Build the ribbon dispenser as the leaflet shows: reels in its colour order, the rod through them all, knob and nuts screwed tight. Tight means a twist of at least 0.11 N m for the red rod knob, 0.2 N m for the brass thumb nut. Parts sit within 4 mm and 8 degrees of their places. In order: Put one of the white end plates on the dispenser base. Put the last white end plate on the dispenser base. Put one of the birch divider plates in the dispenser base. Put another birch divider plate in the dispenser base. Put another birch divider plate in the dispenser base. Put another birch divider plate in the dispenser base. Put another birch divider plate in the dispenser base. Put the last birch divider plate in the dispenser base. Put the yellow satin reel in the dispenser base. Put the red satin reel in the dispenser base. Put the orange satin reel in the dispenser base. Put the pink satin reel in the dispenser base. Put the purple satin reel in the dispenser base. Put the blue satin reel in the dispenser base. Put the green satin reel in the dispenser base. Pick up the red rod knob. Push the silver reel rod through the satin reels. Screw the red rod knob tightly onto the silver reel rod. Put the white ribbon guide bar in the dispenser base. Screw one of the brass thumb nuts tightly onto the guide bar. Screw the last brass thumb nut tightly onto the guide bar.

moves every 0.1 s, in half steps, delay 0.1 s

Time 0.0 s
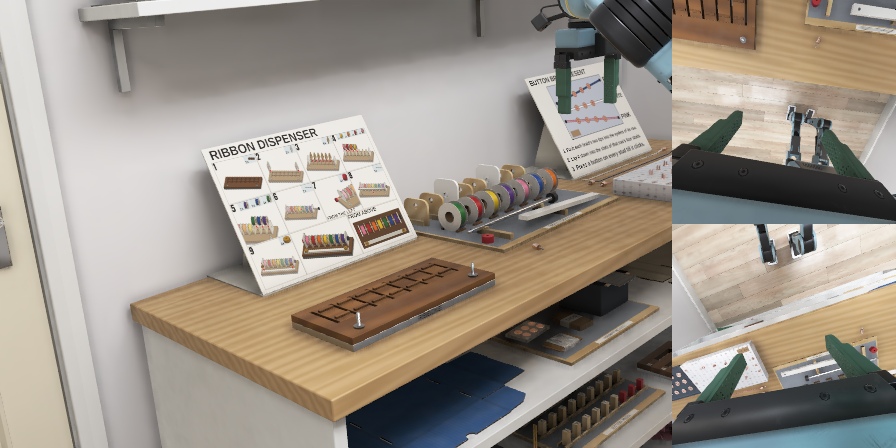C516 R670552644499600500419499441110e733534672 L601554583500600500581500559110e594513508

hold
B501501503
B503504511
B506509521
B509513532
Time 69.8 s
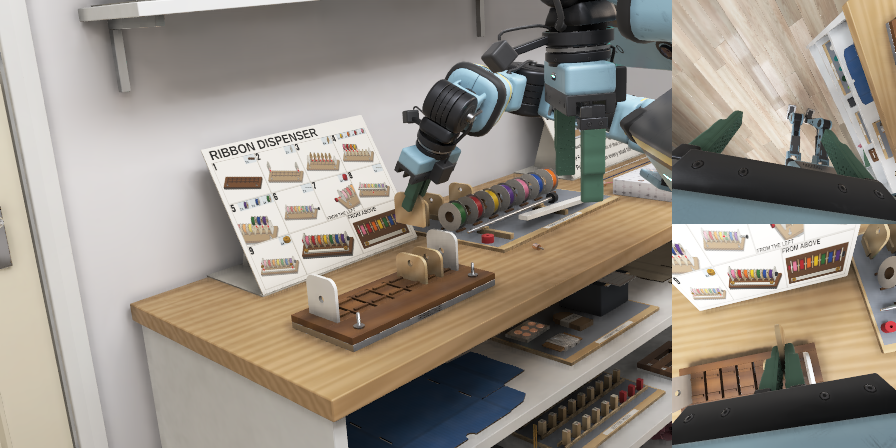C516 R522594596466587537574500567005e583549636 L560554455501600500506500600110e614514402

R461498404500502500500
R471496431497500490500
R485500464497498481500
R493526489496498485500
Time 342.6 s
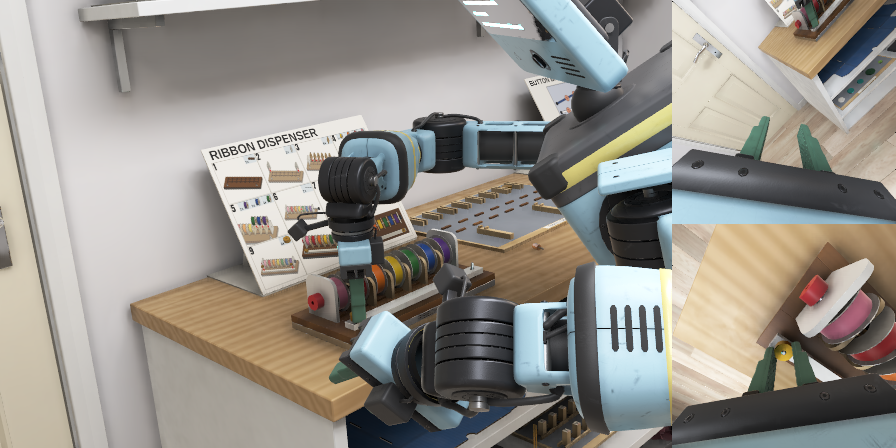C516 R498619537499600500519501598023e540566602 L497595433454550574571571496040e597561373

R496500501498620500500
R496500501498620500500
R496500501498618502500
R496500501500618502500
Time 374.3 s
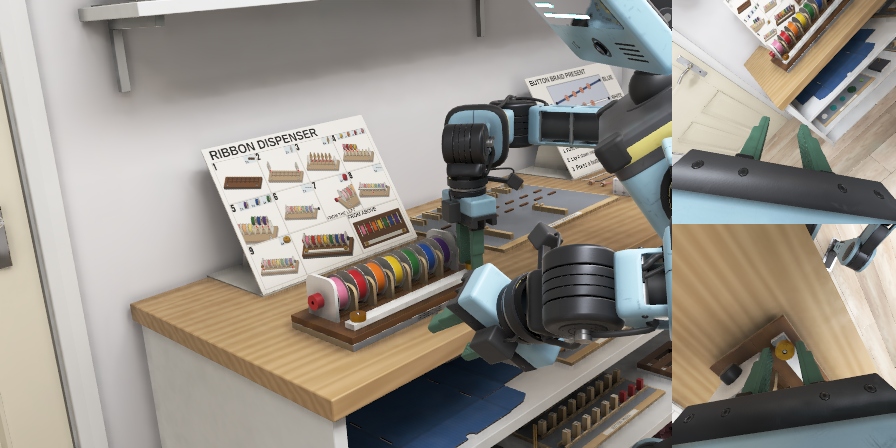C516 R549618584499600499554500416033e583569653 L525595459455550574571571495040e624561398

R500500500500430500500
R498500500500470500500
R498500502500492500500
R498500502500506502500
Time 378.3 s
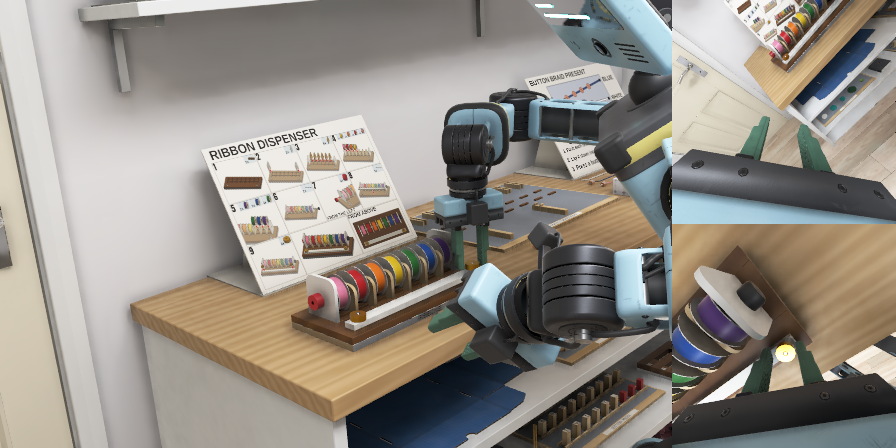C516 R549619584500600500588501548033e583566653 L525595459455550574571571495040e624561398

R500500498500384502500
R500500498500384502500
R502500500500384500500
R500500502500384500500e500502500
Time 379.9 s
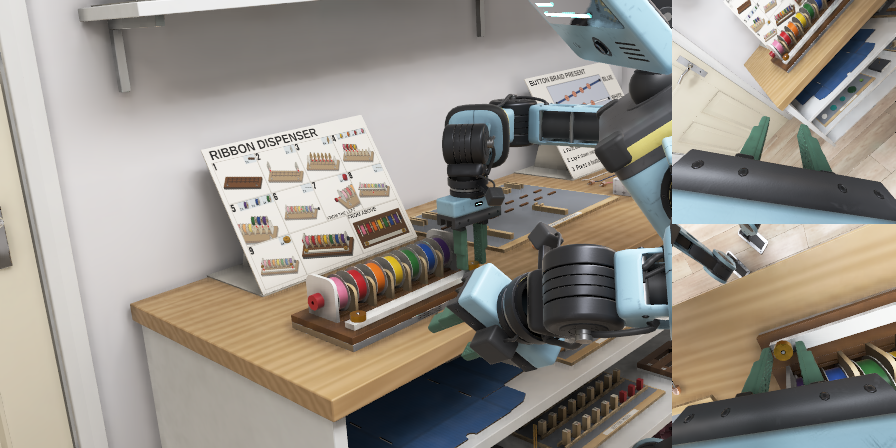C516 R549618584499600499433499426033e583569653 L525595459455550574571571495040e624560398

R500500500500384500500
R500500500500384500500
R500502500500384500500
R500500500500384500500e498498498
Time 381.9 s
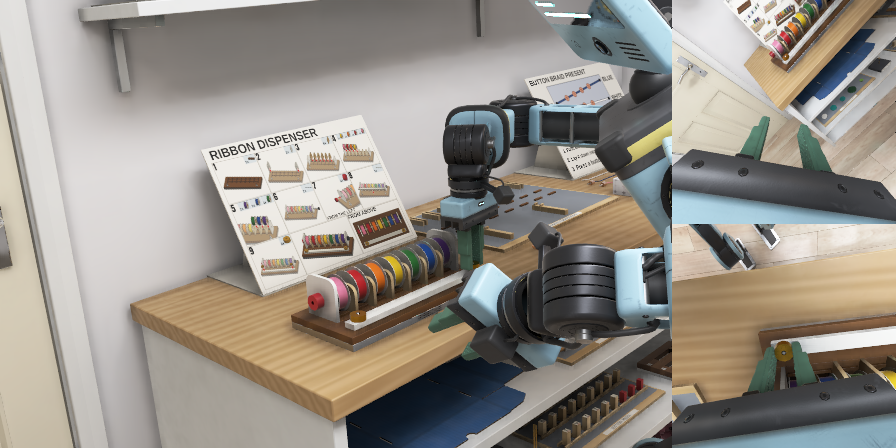C516 R549619584499600499418499442023e583568653 L525595459455550574571571495040e624560398

R498500500500620500500
R498500500500618500500
R498500500500618500500e502492502
R498500500500618500500
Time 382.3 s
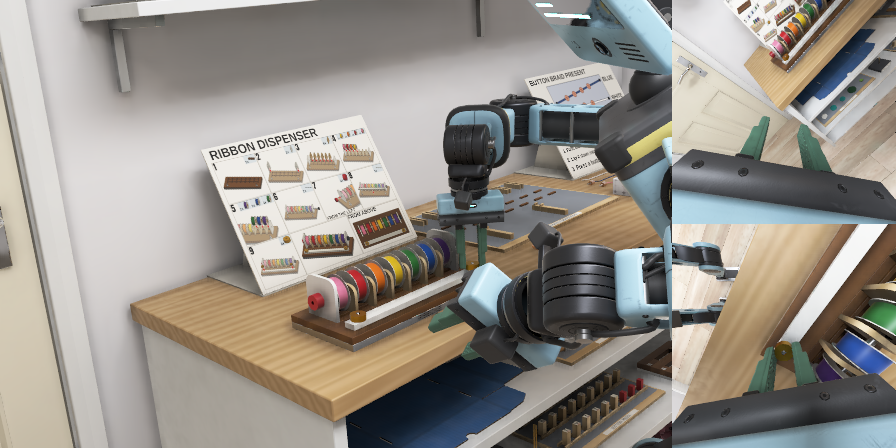C516 R549619584499600499401499515023e583568653 L525595459455550574571571495040e624561398

R498500500500618500500
R498500500500618498500
R498500500500618498500e500492500
R496500499500618500500
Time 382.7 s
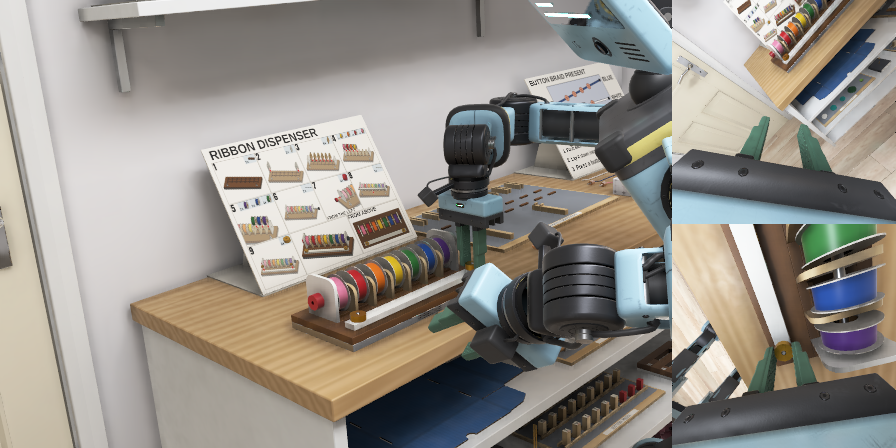C516 R549619584500600499457500590023e584567653 L525595459455550574571571495040e624560398

R496500499502618500500
R496500499502618500500
R496500499500618500500
R496500499500618500500e502492502
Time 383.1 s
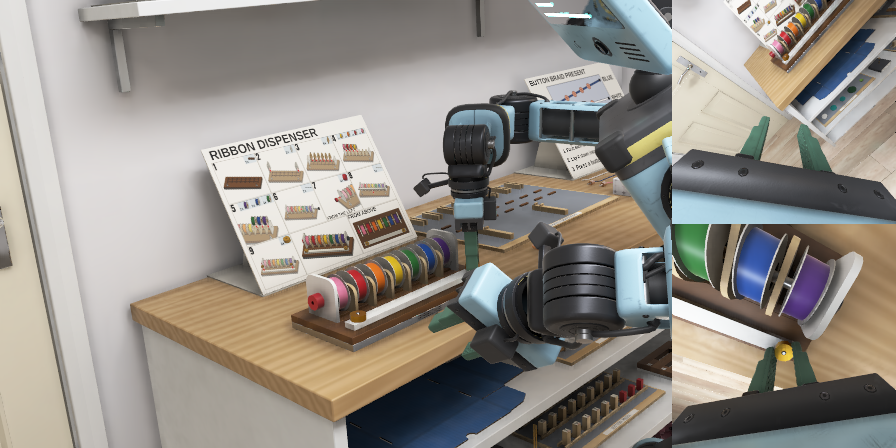C516 R549619583500600499541501591023e584566653 L525595459455550574571571495040e624560398

R496500499502618500500
R496500501502618500500
R496500501502620500500
R496500501500612500500
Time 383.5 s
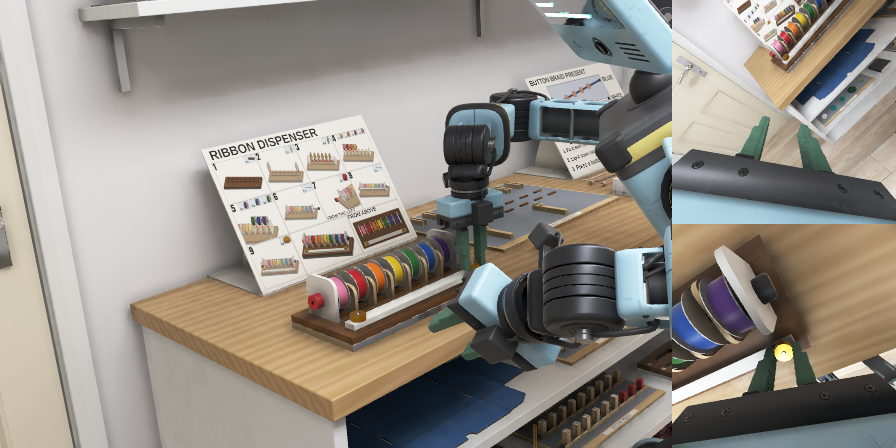C516 R549619583499600499596501527023e584565653 L525595459455550574571571495040e624560398

R496500501500570500500
hold
hold
hold
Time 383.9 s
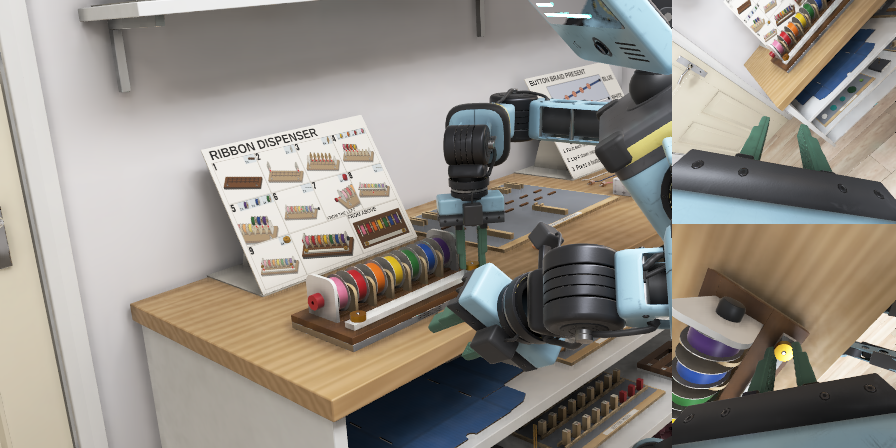C516 R549619583499600499600501497023e584565653 L525595459455550574571571495040e624560398

R496500501500504500514
R496500501500498500510e500494500
R498500500500456500500e500494500
R502500500500410500500
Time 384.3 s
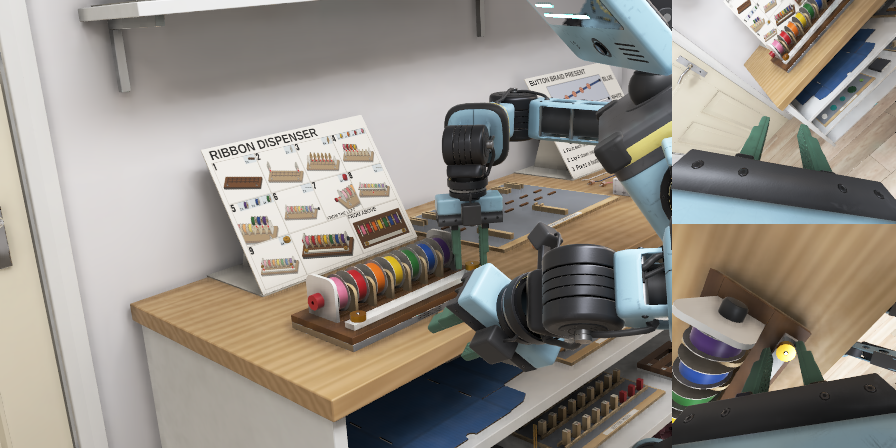C516 R548619584499600499600501509033e584565653 L525595459455550574571571495040e624561398

R502500500500388500500
R500500500500384500500
R500500498500384500500e498500498
R500500500500384500500
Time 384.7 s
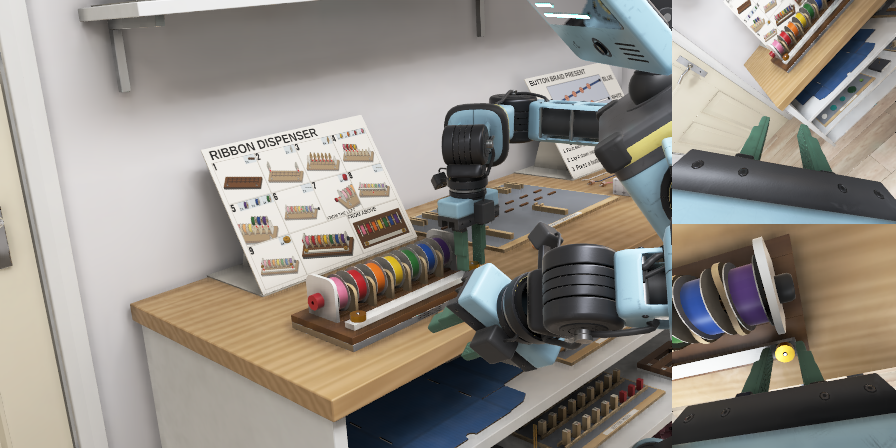C516 R549619584500600500559501581033e583566653 L525595459455550574571571495040e624560398

R500500500500384502500
R502500500500384500500
R502500500500384500500e500500500
R500500500498384500500
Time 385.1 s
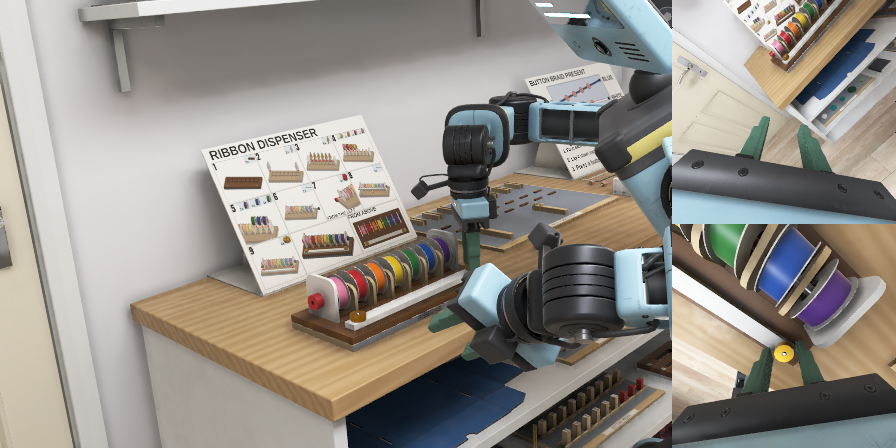C516 R549619583500600500476500597033e583567653 L525595459455550574571571495040e624560398

R500500502498384500500
R500500502500384500500
R500500500500384502500e500498500
R500500500500386502500
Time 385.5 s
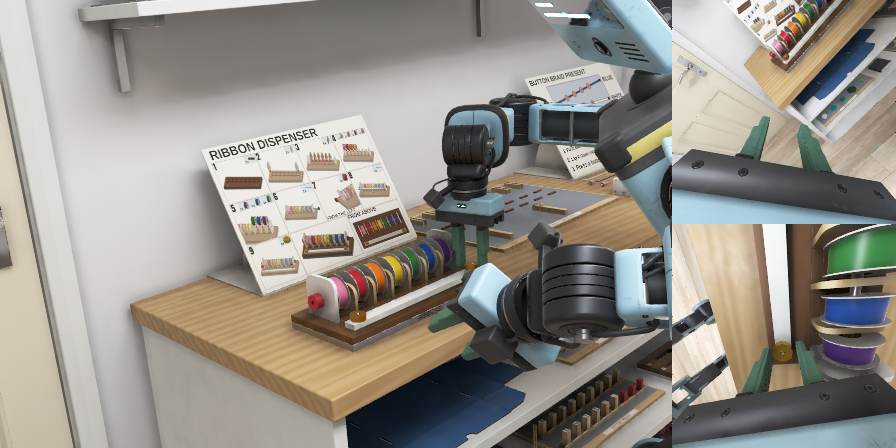C516 R549619584500600500416500554033e583568653 L525595459455550574571571495040e624560398

R498500500500384500500
R498500500500384500500
R500500500498384500500e502500502
R500500500500384500500
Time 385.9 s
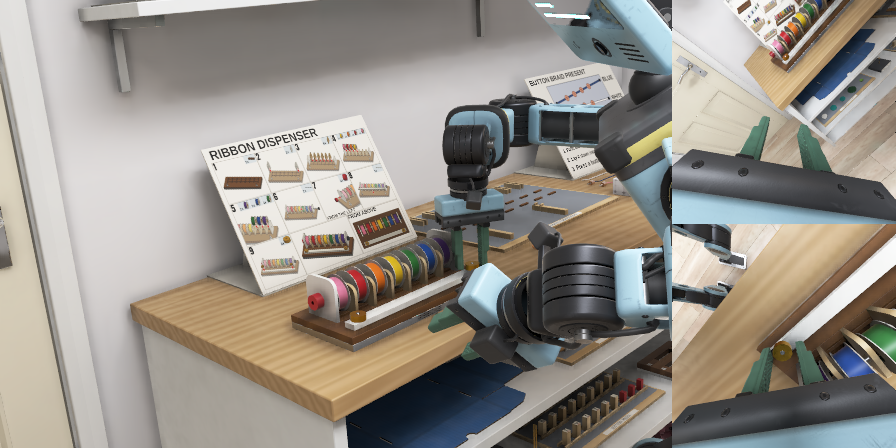C516 R549619584499600500408499461033e583568653 L525595459455550574571571495040e624561398

R500500500500384500500
R500500500500384500500
R500500500500384500500e500500500
R500500500500384500500
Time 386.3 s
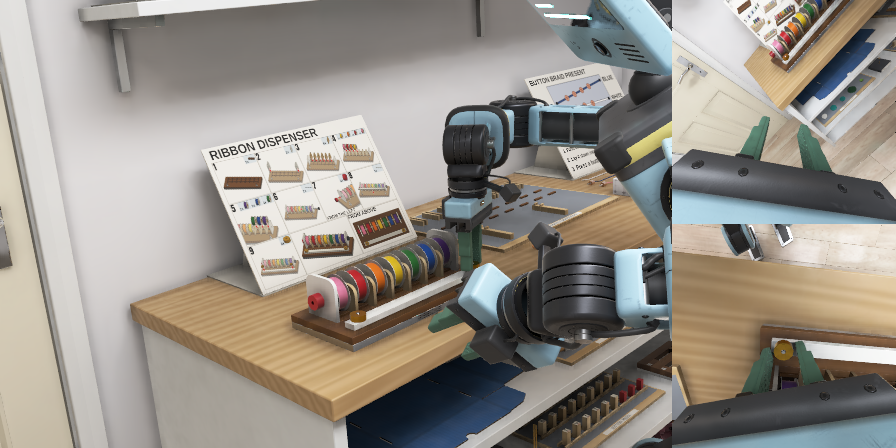C516 R549619584499600500460499408033e583569653 L525595459455550574571571495040e624561398

R500500500500384500500
R500502500500384500500
R498500500500384500500e500498500
R498500500500392500479
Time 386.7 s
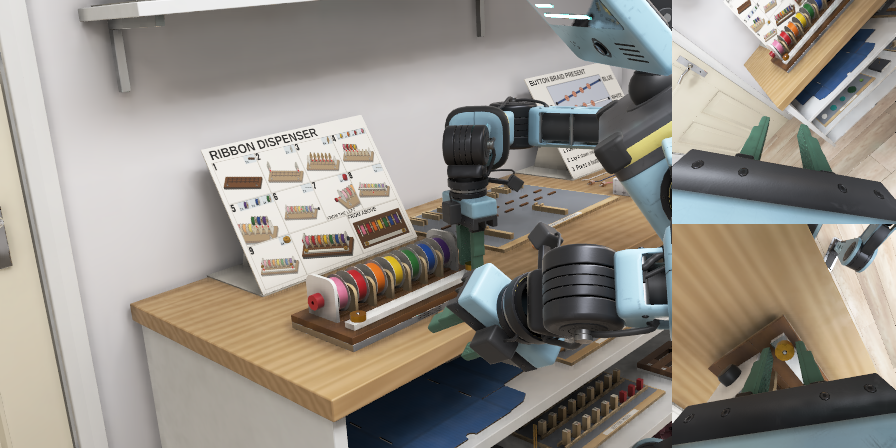C516 R549619584499600499554500416033e583569653 L525595459455550574571571495040e624561398

R500500500500430500500
R500500502500472500500
R497500504500492500500
R497500504502506500500
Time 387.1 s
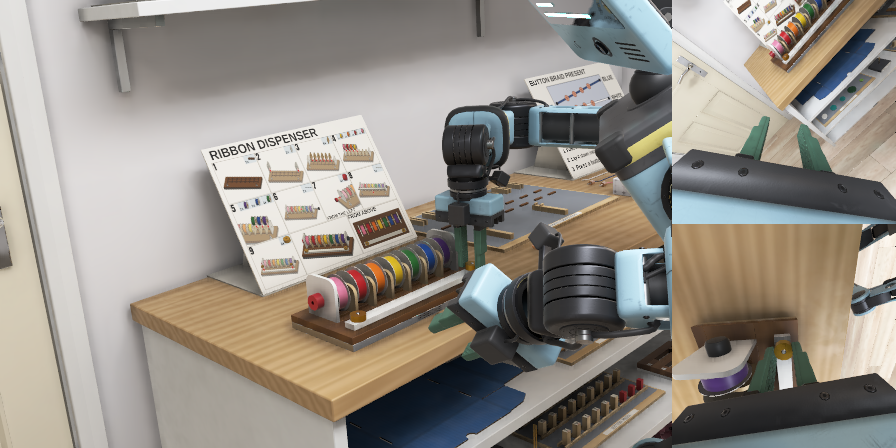C516 R549619583500600499579500438023e583569653 L525595459455550574571571495040e624560398

R497500504502548500500
R497500504502592500500
R499500504502614500500e502494502
R499500504502618500500
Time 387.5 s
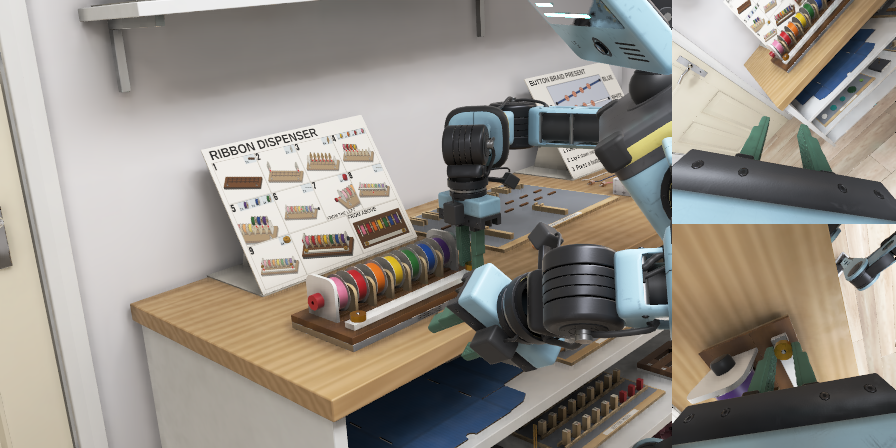C516 R549619583499600499535500406023e583569653 L525595459455550574571571495040e624560398

R500500502502620500500
R500500502502618500500
R500502502500618500500e502492502
R500502500500618500500
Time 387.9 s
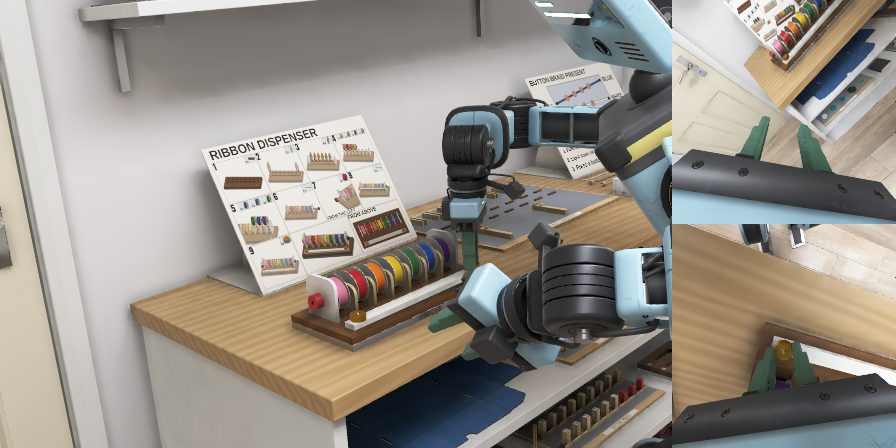C516 R549619584499600499450499414023e584568653 L525595459455550574571571495040e624560398

R500502500500616498500
R500502500500616498500
R500502498502616500500
R500502498502616500500e498494498
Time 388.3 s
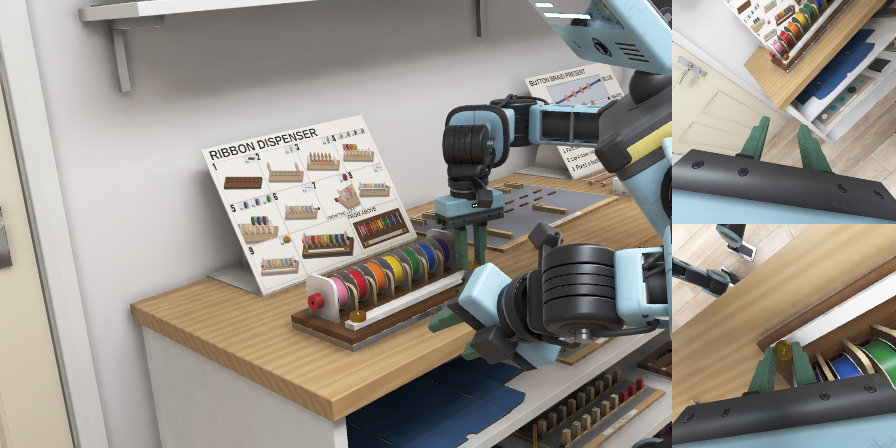C516 R549619584499600500401499483023e584568653 L525595459455550574571571495040e624561398

R498502498500616500500
R498502498500618500500
R496502497500618500500
R496502497500616500500e498496498
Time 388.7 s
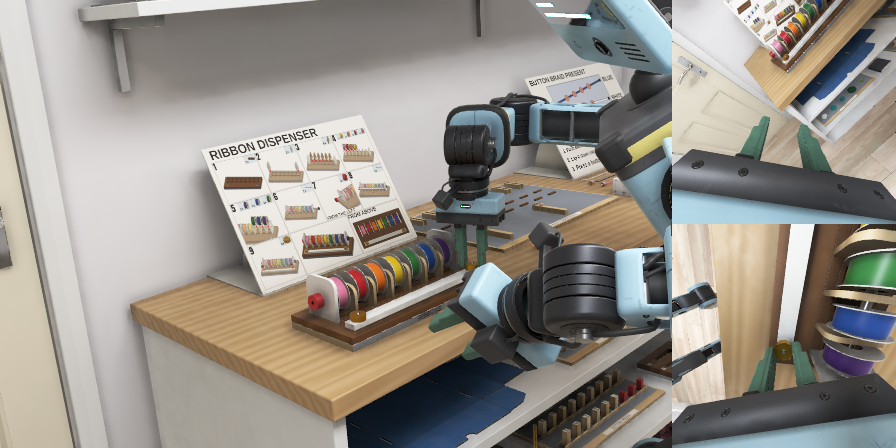C516 R549619584500600500424500564023e583568653 L525595459455550574571571495040e624561398

R496502497500616500500
R494502497500618500500
R494502499500616500500
R494502499500616502500e502492502
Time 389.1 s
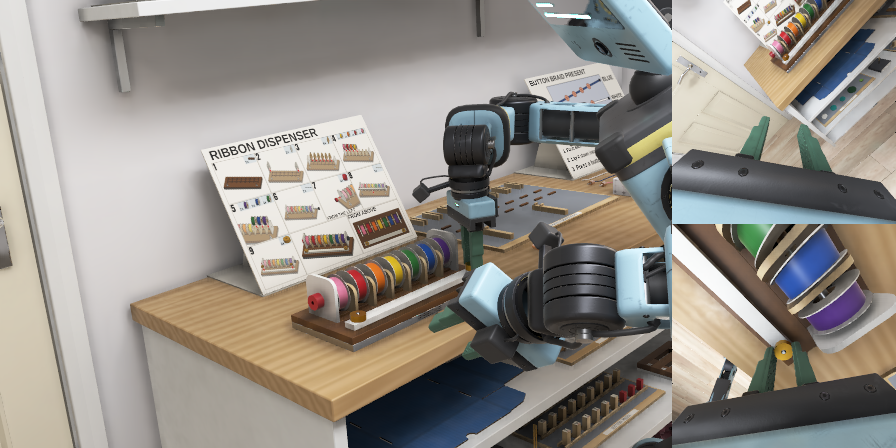C516 R550619584500600500499500600023e583567653 L525595459455550574571571495040e624561398

R494502499502618502500
R494502501502618500500
R494502501502616500500
R494502501502616500500
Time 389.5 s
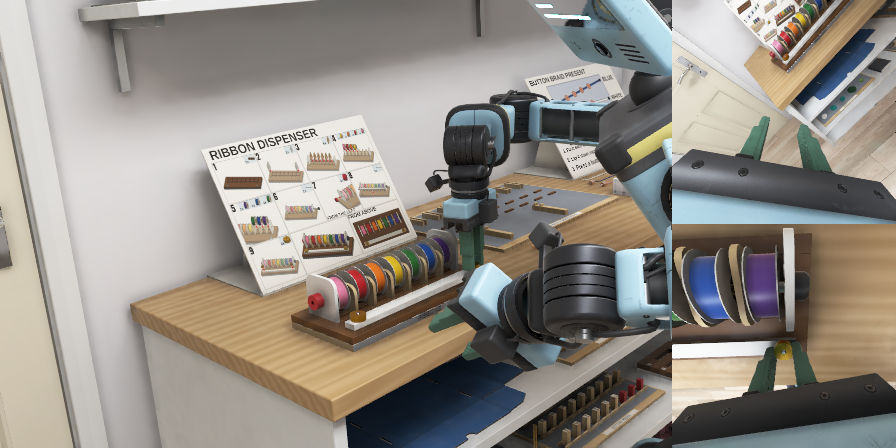C516 R549619583500600499576501565023e583566653 L525595459455550574571571495040e624561398

R494502503502618500500e499492496
R494502503502610500500
R495502503502570500500
hold
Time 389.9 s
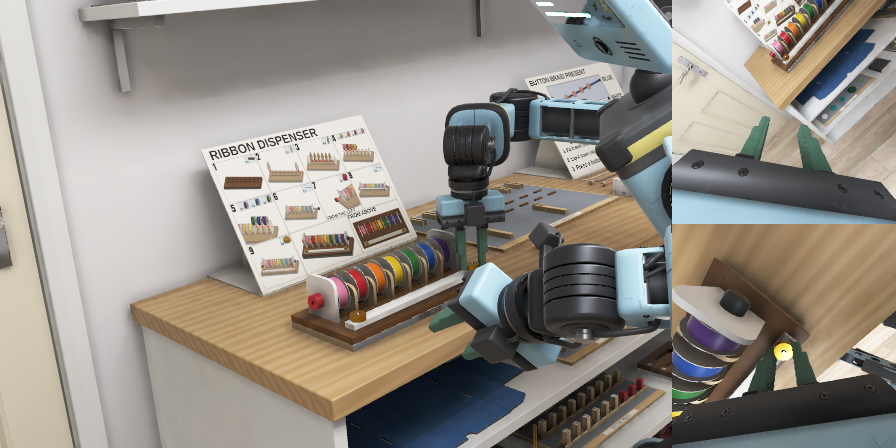C516 R549619583499600499600501498023e584565653 L525595459455550574571571495040e624560398

R495502503502504500500
hold
hold
R495502503502502500515
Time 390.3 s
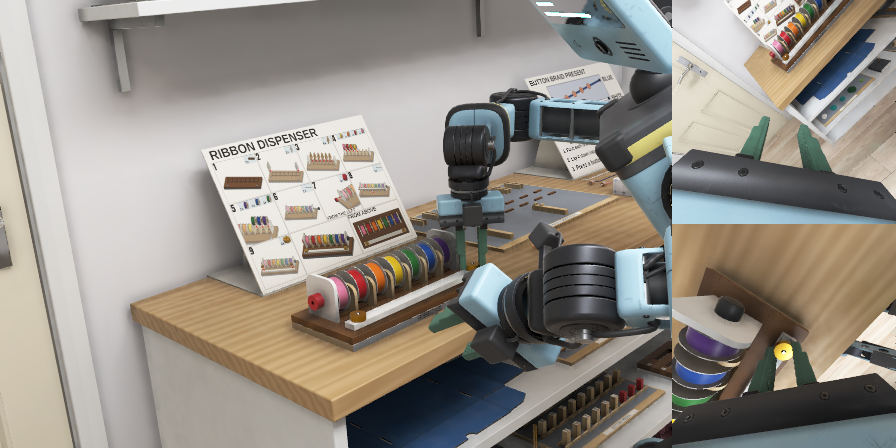C516 R549619583499600499600501496023e583565653 L525595459455550574571571495040e624560398

R495502503502496500510
R500500502500458500500
R502500500500420500500
R502500500500402500500
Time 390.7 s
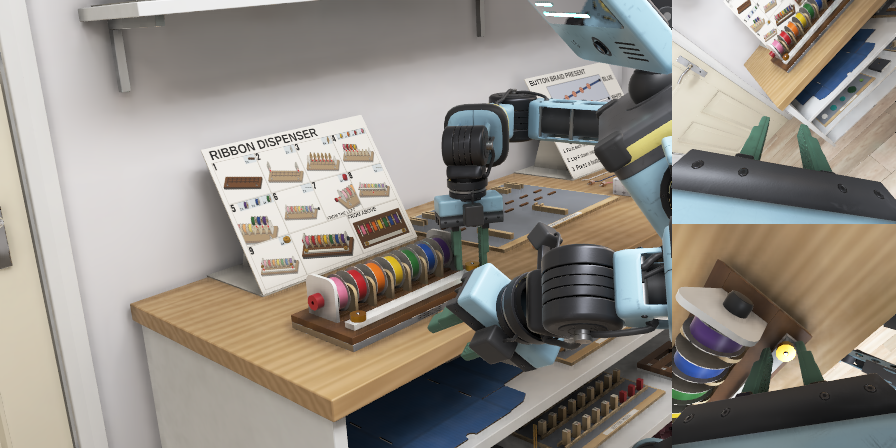C516 R549619584499600500597501525033e583566653 L525595459455550574571571495040e624560398

R500500498500398500500e498498498
R500500500500396500500
R500500500500396500500
R500500500498398500500
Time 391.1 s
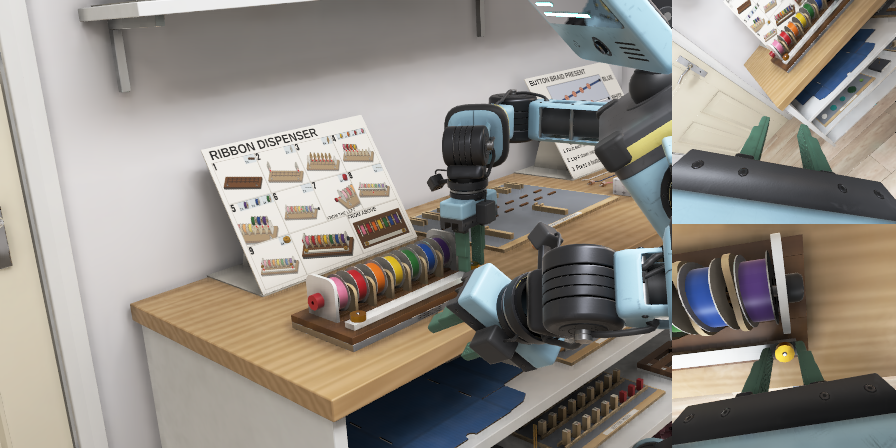C516 R549619584500600500552500586033e583566653 L525595459455550574571571495040e624560398

R500500500498398500500
R500500502500398502500e502498502
R500500500500398502500
R500500500500396500500
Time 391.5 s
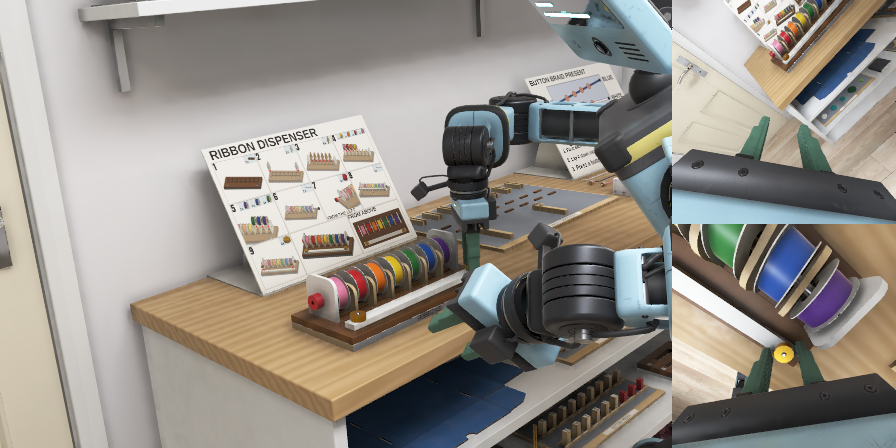C516 R549619584499600500478500598033e583567653 L525595459455550574571571495040e624560398

R500500500500398500500
R500500500500398500500e500498500
R500500500500404500479
R500500500500438500500
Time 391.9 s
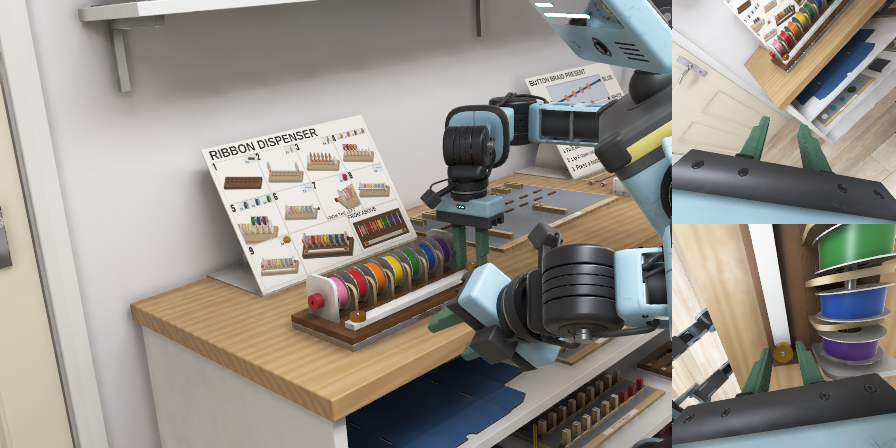C516 R549619584499600500418499557029e583567653 L525595459455550574571571495040e624560398

R500500500498474500500
R498500502500492500500
R498500502500504500500
R498500502500542500500
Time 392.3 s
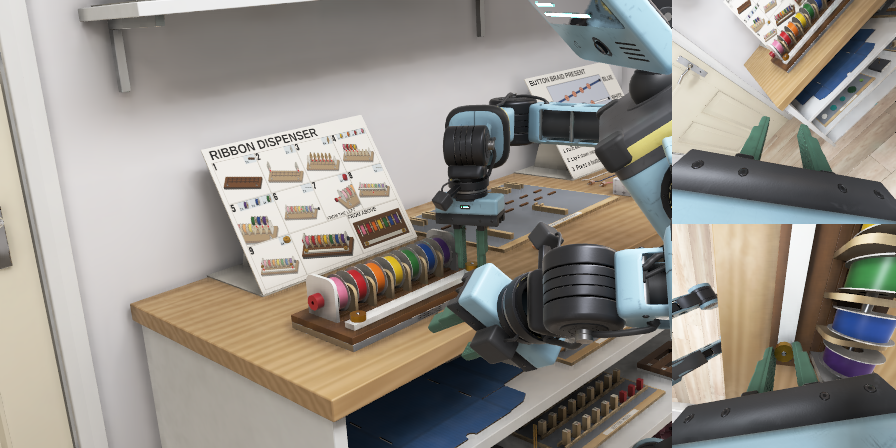C516 R549619583499600500412500547024e583567653 L525595459455550574571571495040e624560398

R498500502500582500500
R498500502500600500500
R498500502500606500500e502492502
R498500502500606500500
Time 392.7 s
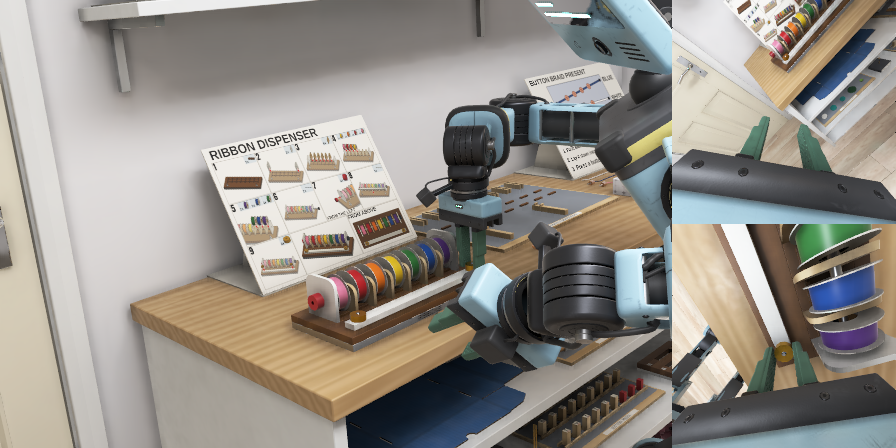C516 R549619583499600499460500591024e583567653 L525595459455550574571571495040e624560398

R498500500500604500500
R498500500500604498500
R500500500500606498500
R500500500502604500500e500492500
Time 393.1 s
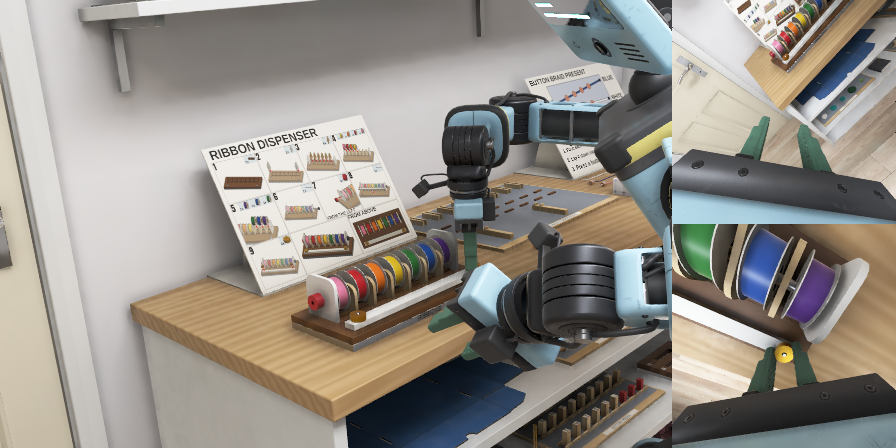C516 R549619584500600499535501594023e583567653 L525595459455550574571571495040e624561398

R500500500502602500500
R498500498500604500500
R498500498500600500500
R498500498500566500500
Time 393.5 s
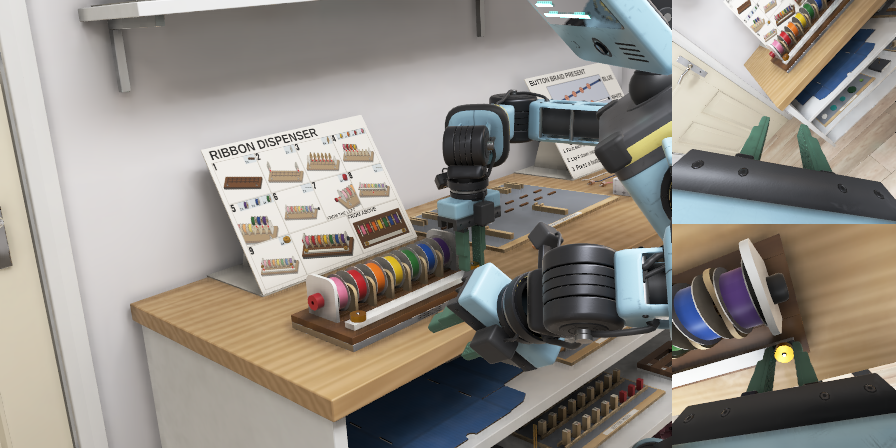C516 R549619584499600500589501546025e583566653 L525595459455550574571571495040e624561398

R498500498500528500500
hold
hold
R496500497498500500515
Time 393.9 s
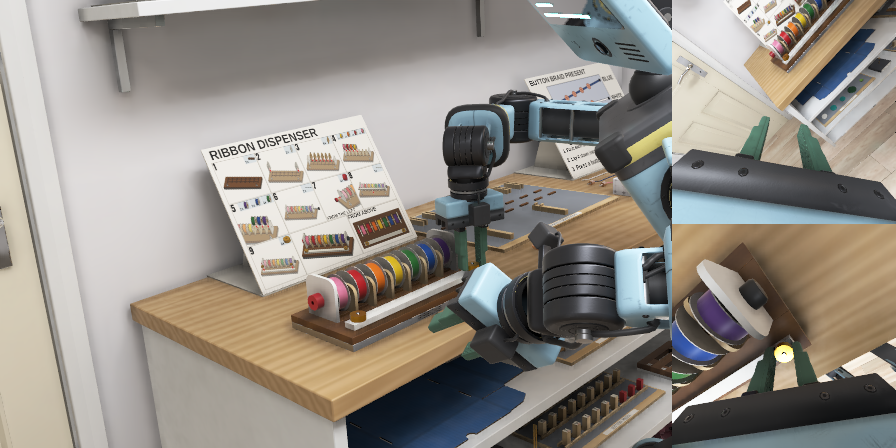C516 R549619584500600500594500534024e583566653 L525595459455550574571571495040e624561398

R496500497498500500509
hold
R500500500
hold
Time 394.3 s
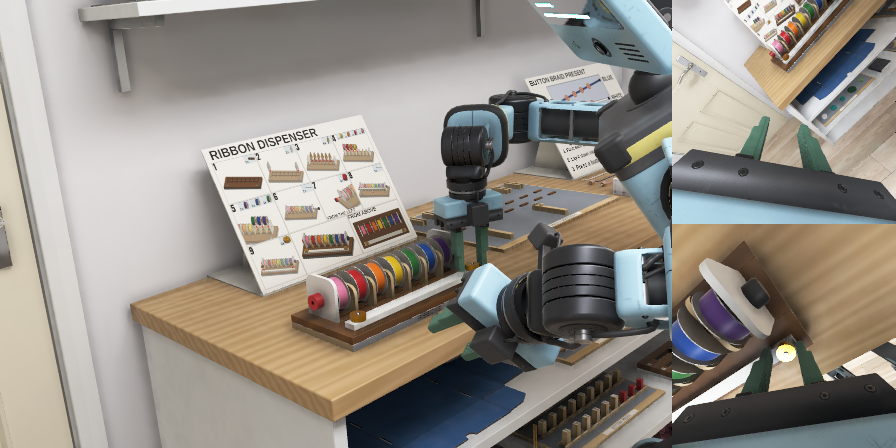C516 R548619583500600499594500534033e583566653 L525595459455550574571571495040e624561398

hold
hold
R502498500500502502500
R502496502500502502479
hold
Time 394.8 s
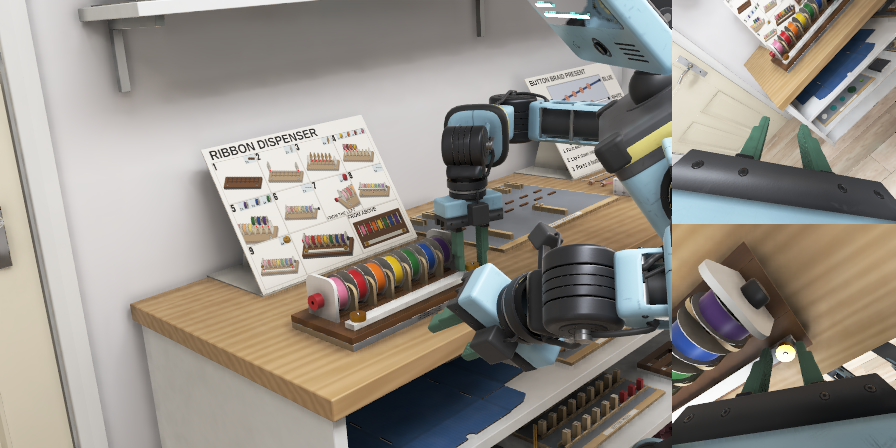C516 R549619584499600499594501534033e584566654 L525595459455550574571571495040e624561398

R500498500502496500500
R498498500502494500500
R498498500500498500500
R498498500500520500500
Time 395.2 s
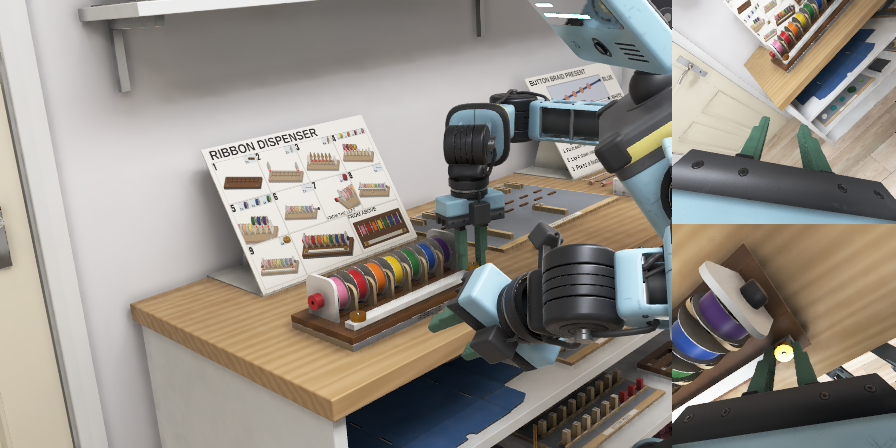C516 R549619584499600500594501535024e584566653 L525595459455550574571571495040e624561398

R498498500500538500500e502492502
R498498500500532500500
R498498500500516500500
hold
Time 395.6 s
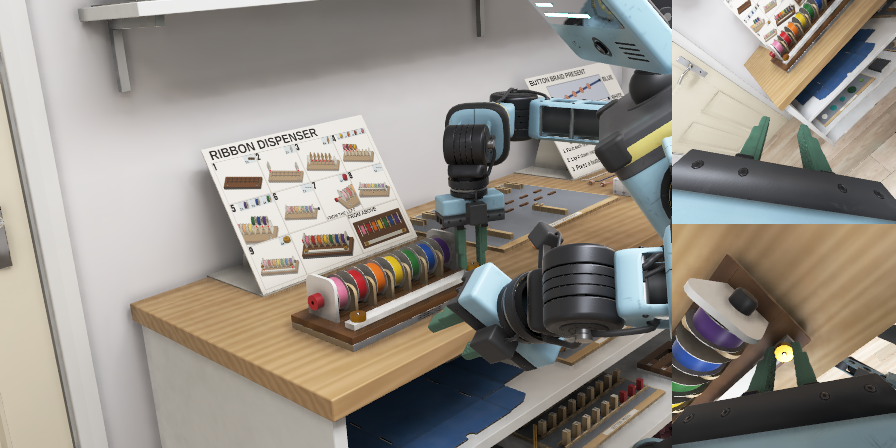C516 R549619584499600500599501516023e584565653 L525595459455550574571571495040e624560398

hold
R498500498500502502515
R498500498500500502510
R500500500500500500500
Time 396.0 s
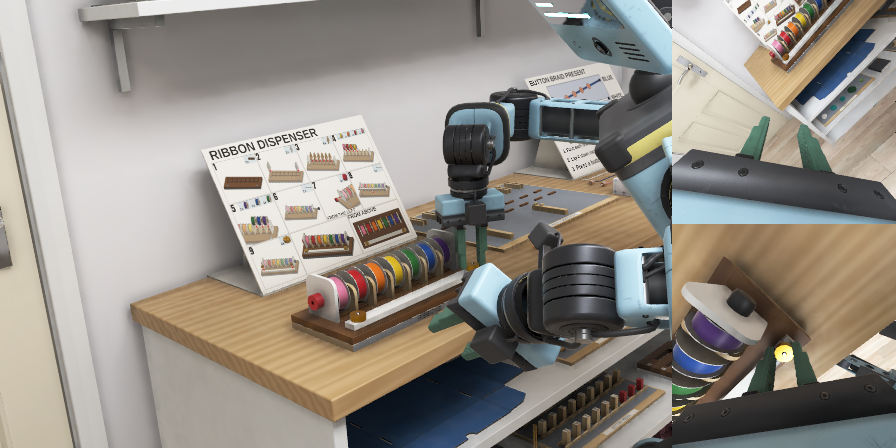C516 R549619584499600500599501515037e584565653 L525595459455550574571571495040e624560398

hold
hold
hold
R498500500
R498498500498500500479
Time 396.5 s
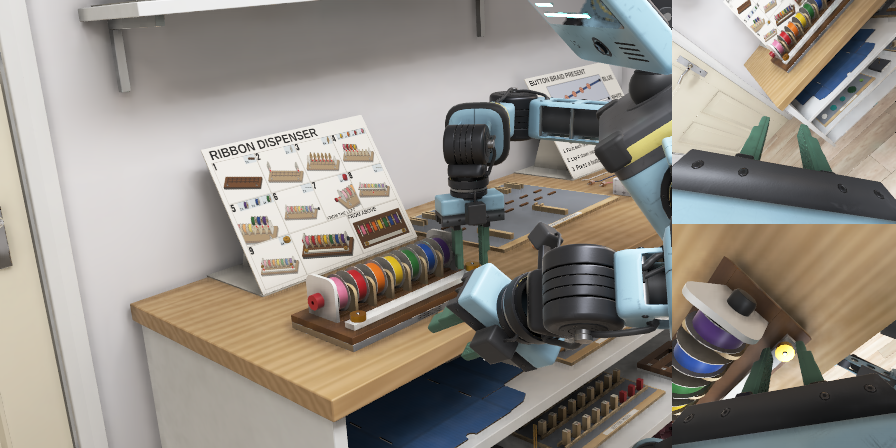C516 R549619584499600500599501515033e584565653 L525595459455550574571571495040e624560398

R500498500498498498500
R500500500500496498500
R496500499500494500500
R496500499500498502500
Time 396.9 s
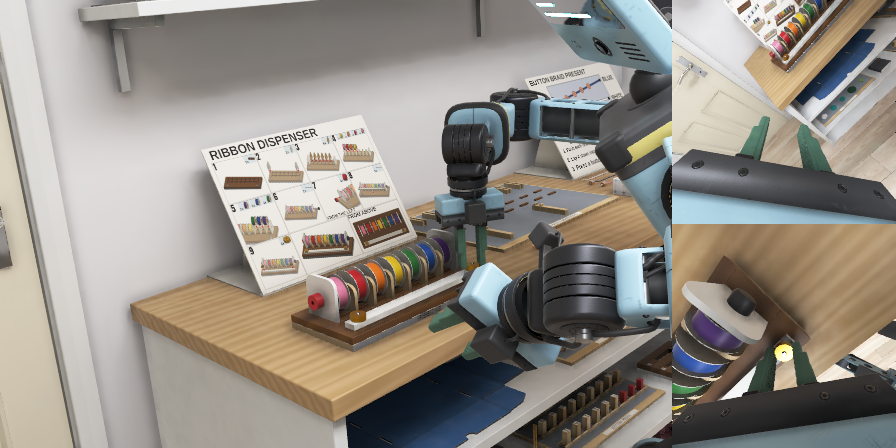C516 R549618584500600499599500516023e584565653 L525595459455550574571571495040e624560398

R496500499500518502500
R496500499500538502500
R496500499500534500500
R496500499500520500500
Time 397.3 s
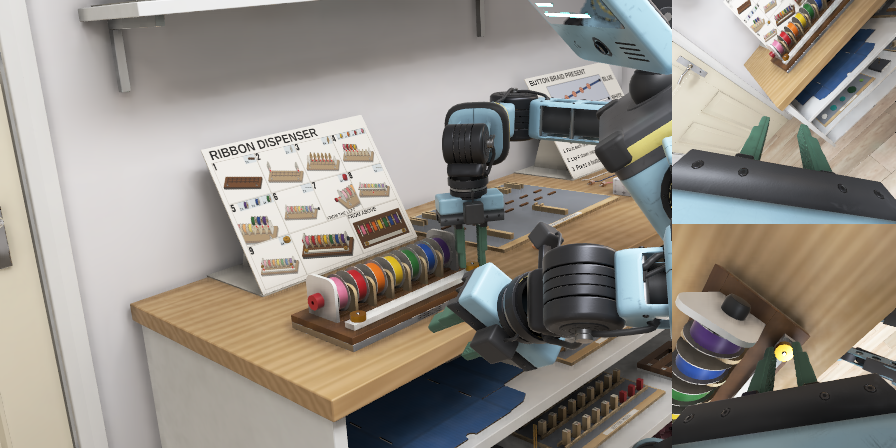C516 R549618584500600499600500500024e584565653 L525595459455550574571571495040e624560398

R496500499500510502500
hold
hold
R496500499500504502514
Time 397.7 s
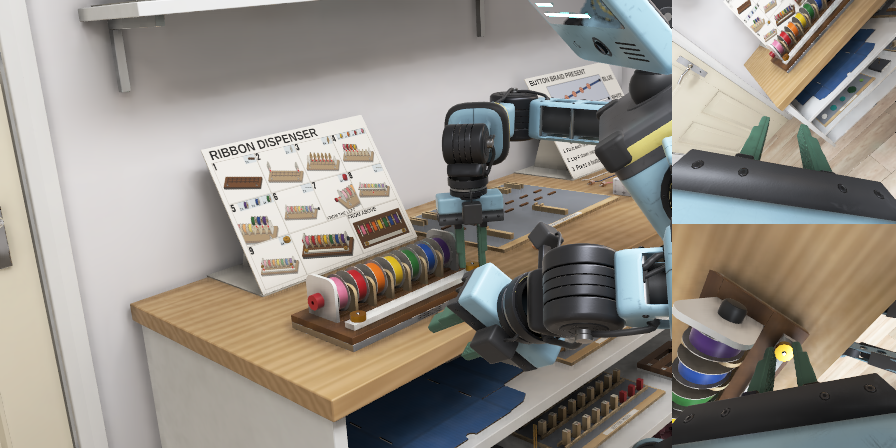C516 R549618584500600499600500498024e584565653 L525595459455550574571571495040e624560398

R496500499500504502509
hold
hold
R500500500500502500500
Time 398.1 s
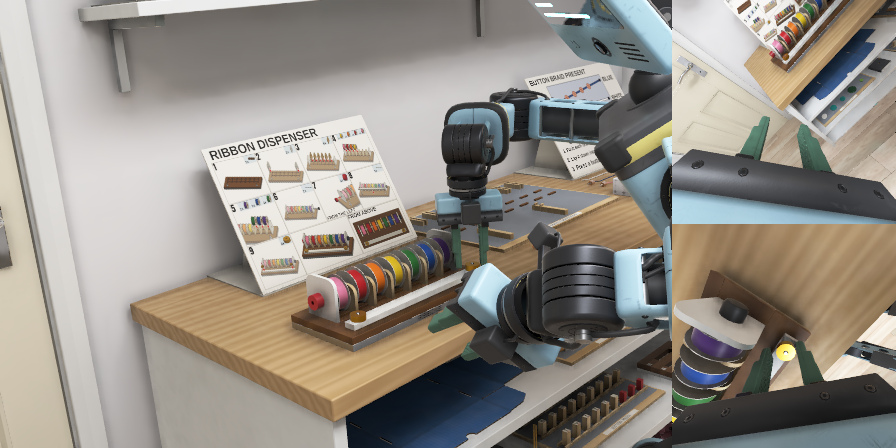C516 R549618584499600499600501496033e584565653 L525595459455550574571571495040e624560398

hold
hold
R500490500
R500478500
